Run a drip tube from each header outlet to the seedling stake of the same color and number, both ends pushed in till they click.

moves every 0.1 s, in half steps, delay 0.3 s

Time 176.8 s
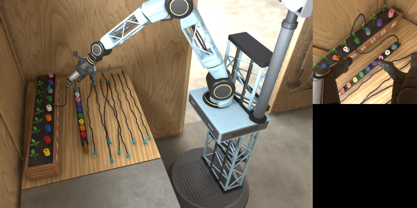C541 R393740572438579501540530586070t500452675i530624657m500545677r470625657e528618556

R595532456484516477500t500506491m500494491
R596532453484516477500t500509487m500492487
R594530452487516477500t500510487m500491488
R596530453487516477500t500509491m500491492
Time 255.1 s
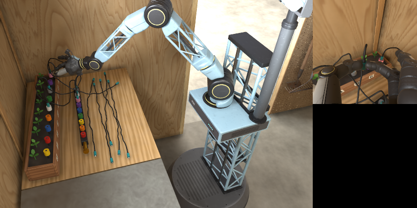C541 R355739602406528517519505598004t500483658i530594676m500510660r470594676e499640571

R475542514504496513500e460558512
R486526502t500523484m500464470
R493518504t500521486i500499500m500467474r500499501
R497508503t500518489i500494502m500471479r500495502
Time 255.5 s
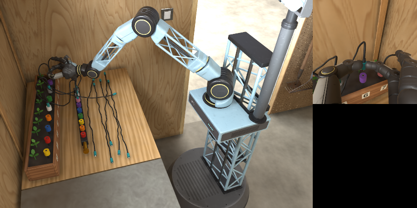C541 R345748608401512511511500599004t500483658i530594677m500510660r470594676e488656577

Rt500515491i500493503m500475483r500493503
Rt500512493i500497502m500480487r500496502
Ri500502500r500501500
R500502500i500504498r500504498
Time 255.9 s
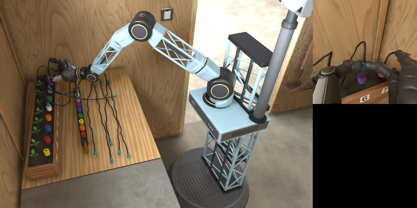C541 R343751608401510511511500599004t500483658i530591678m500510660r470591678e486658577

R499508499501498499500
R500514497503498497500
R500516497503500497500i500502499r500503499
R499514496503500497500
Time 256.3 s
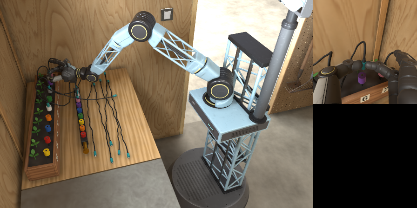C541 R343751608401510511511500599005t500482658i530591678m500510660r470591678e486659577

R499514496
R500514500
R500512500
R500512500
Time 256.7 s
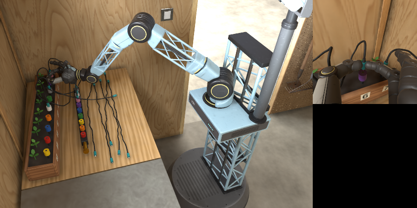C541 R343754607401512510510498599005t500482658i530593677m500510660r470594676e485660577

R500512500
R499514501
Rt500515491i500501500m500476484
R500510500t500518489m500472480
